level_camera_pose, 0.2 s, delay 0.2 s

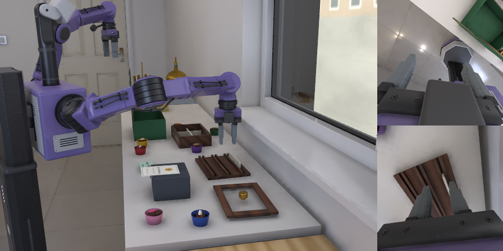R 135 421 1380, 0 100 0, 100 0 3, 36. L -391 139 1964, 0 100 0, 56 0 -83, 94. Base. Camera 509, -1 25 97, 100 2 0
R534605595500600500600500503036 L402535741500600500556500417094 B500500500

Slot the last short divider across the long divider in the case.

R538610588499600500598500520036
